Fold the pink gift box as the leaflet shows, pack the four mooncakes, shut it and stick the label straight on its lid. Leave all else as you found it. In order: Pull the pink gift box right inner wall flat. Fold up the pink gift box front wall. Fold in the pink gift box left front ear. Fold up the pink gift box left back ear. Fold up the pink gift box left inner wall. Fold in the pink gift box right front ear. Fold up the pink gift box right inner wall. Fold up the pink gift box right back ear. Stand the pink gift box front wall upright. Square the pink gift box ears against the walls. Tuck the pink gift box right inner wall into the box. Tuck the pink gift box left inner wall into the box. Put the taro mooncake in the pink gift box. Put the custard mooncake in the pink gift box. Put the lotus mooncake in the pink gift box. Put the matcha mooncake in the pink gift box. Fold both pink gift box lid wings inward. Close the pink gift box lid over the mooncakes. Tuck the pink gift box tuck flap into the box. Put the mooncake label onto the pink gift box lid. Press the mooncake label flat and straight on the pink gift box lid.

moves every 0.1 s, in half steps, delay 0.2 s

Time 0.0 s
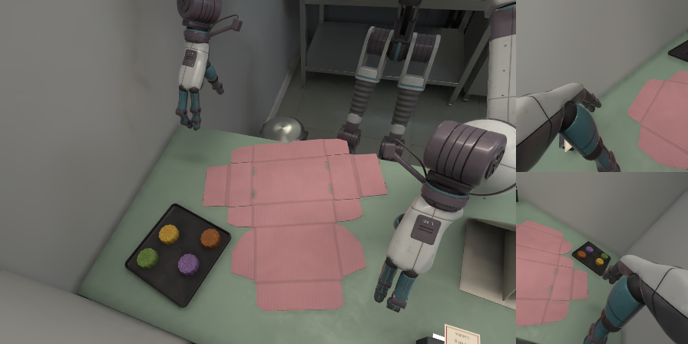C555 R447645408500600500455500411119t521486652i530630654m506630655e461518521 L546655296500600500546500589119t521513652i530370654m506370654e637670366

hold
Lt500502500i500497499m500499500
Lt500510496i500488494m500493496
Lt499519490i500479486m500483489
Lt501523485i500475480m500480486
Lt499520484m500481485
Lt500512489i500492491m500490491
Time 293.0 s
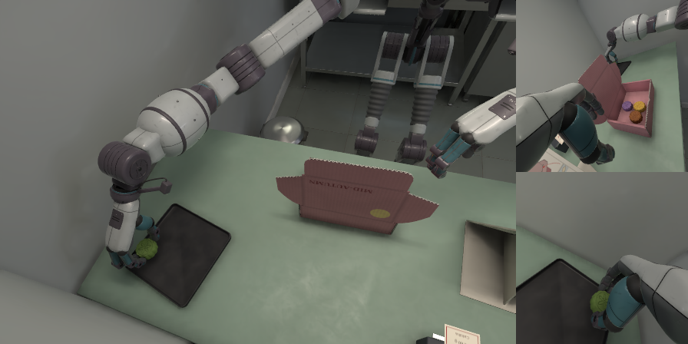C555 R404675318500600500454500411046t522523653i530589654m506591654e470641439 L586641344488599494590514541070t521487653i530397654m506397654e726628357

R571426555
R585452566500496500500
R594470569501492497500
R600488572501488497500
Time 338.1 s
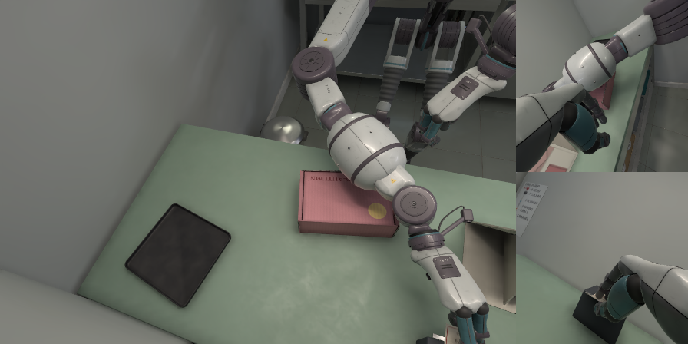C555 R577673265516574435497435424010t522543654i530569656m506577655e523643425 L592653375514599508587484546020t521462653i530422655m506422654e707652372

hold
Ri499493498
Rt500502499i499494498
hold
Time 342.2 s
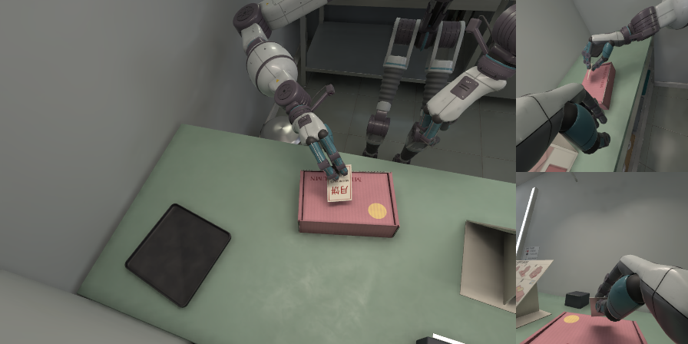C555 R531656354546553429479429433000t522548652i530564654m506573654e477654518 L592653375514599508587484546020t521462653i530422655m506422654e707652372

R500530496m500501500
R502530496t500499500i500502500m500502500
R501520497t500498500
Rt500497500i500503500m500503500
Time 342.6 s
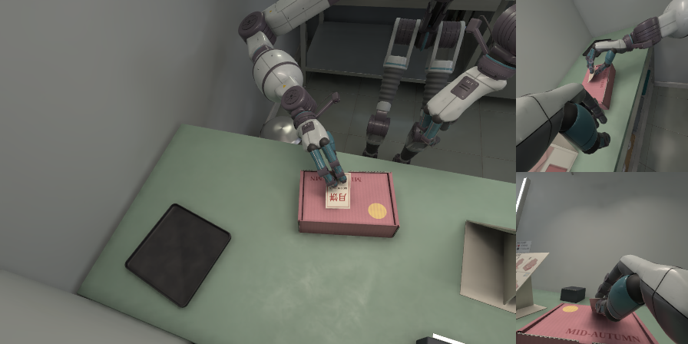C555 R531664353541554427475430434002t521547652i530565654m506573654e480662518 L592653375514599508587484546020t521462653i530422655m506422654e707652372

Rt500497500m500501500
hold
Rm500498500
Rt501499500
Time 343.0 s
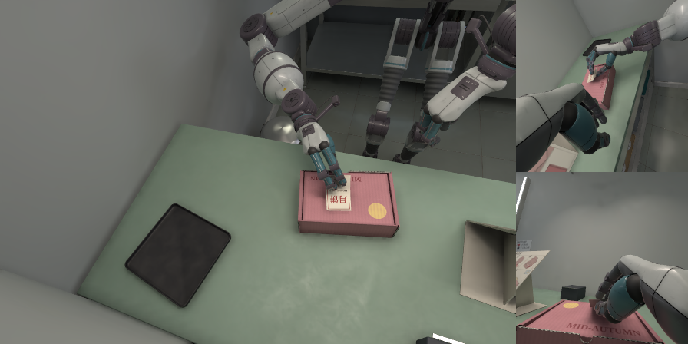C555 R531666353541554427475429434008t521544652i530568654m506576654e481664518 L592653375514599508587484546020t521462653i530422655m506422654e707652372

R500498500
hold
hold
hold
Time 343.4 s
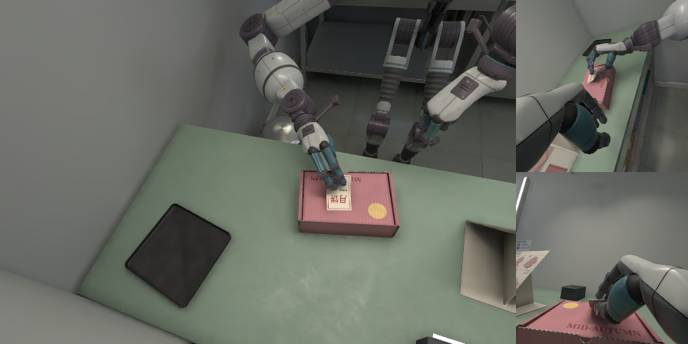C555 R531665353541554427475429434008t522543652i530568654m506574654e481664518 L592653375514599508587484546020t521462653i530422655m506422654e707652372

R503500501500506500500t500501500
R506500501500512500500
R507500503500510500500t500501499
Rt499501499
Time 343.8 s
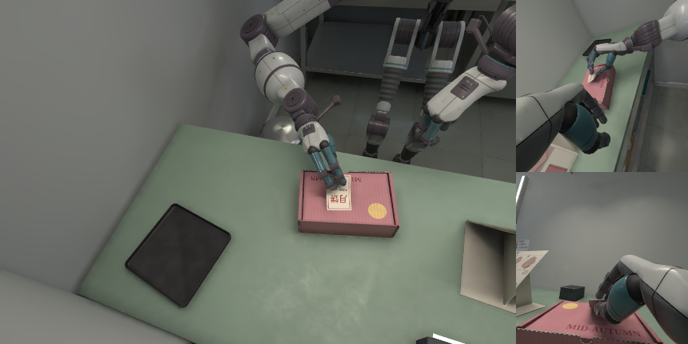C555 R531665353539554426473430434008t522543652i530568654m506574654e482665518 L592653375514599508587484546020t521462653i530422655m506422654e707652372

R500500500500502500500
hold
hold
R500500500t500500501
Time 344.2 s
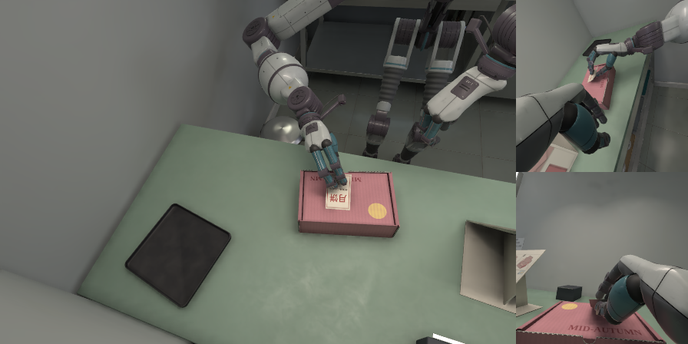C555 R532665353536554424470430435006t521544652i530568654m506574654e483668519 L592653375514599508587484546020t521462653i530422655m506422654e707652372

hold
hold
hold
L476502468
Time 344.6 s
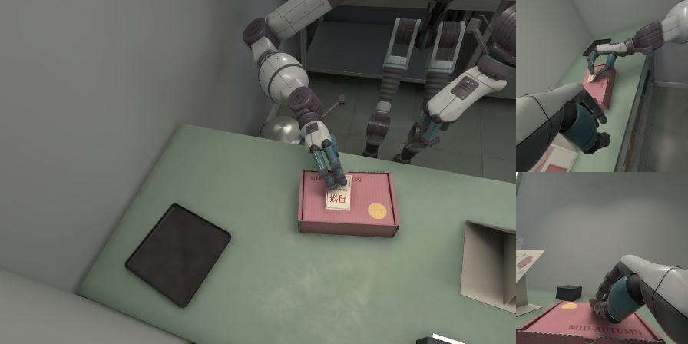C555 R532665353536554424470430435007t521544652i530568654m506574654e483669519 L592653375514599508587484546020t521462653i530422655m506422654e707652372

Rt500499500 L454506437
L442508421
L442508421
Rt501500500 L443504422
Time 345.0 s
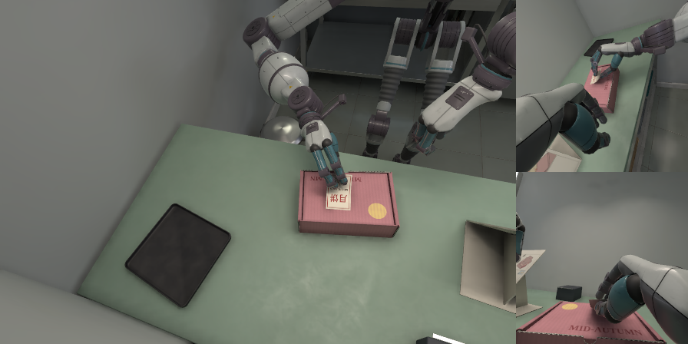C555 R532665353536554424470430435007t521544652i530568654m506574654e483669519 L586654366514599508587484546020t521462653i530422655m506422654e703651372

L445506421e453482492
L442506425e451480493
L438508430e445482494
L427512451
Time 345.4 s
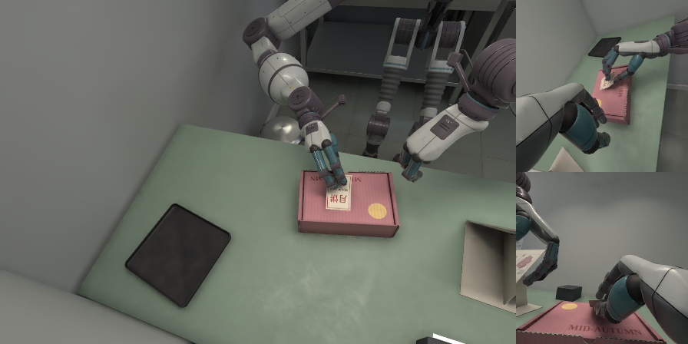C555 R532665353536554424470430435007t522543653i530568654m506574654e483669519 L574655350515599509587483546020t521462653i530422655m506422654e692648370

L417516471
L408520488
L406522492
Rt500501499 L404522493
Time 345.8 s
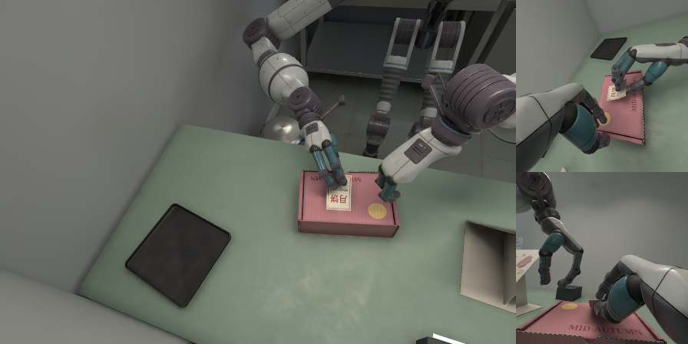C555 R532665353536554424470430435007t522543653i530568654m506574654e483669518 L558658341515599509587483546020t521462653i530422655m506422654e679645369

L406522496
L415534503
L432546511e451508516
L461542510
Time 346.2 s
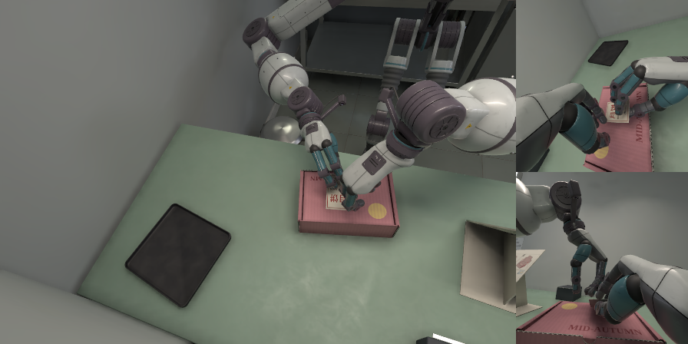C555 R532665353536554424470430435006t522544652i530568654m506574654e483669519 L539662340515599509587483546020t521462653i530422655m506422654e661644372

Rt499500501 L487526506
L501518502
L503516501
L500520500
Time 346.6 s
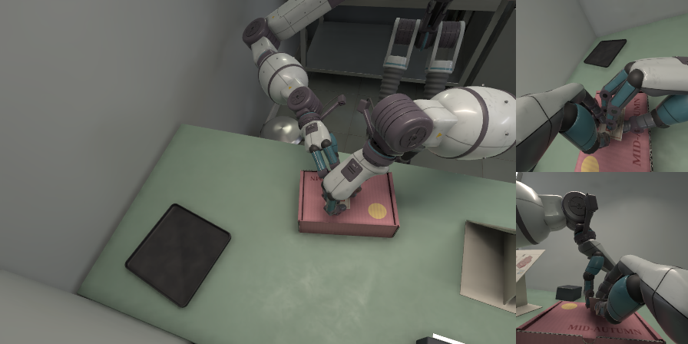C555 R532665353536554424470430435007t521544652i530568654m506574654e483669519 L532670342514599508587484546020t521462653i530422655m506422654e654645374

L500522500i500499500
Rt501500500 L503524501
L503522501
Li501496501
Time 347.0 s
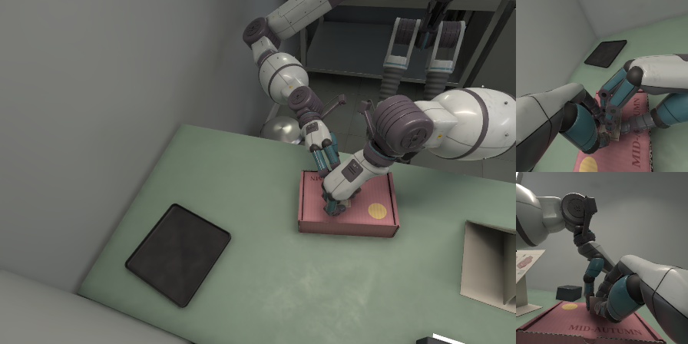C555 R532665353536554424470430436007t521544653i530568654m506574654e483669519 L532671342513599507587485547019t521462653i529424654m506422654e654647374

Lm500499501
Rt501500499 Li501495502
L503524501
L503526501i501494502m500498501
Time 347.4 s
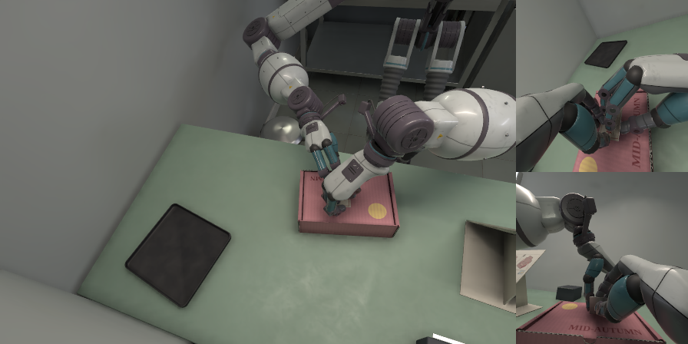C555 R532665353536554424470430436007t521544653i530568654m506574654e483669519 L532671342512599507587486547018t521462653i530424653m506423654e655647374

hold
R498500501t501500500i500501500m500501500 Li500493502
R497500511t501494500i500509500m500505500 Li500492503
R497498523t501491501i500512501m500507501 Lm500497502
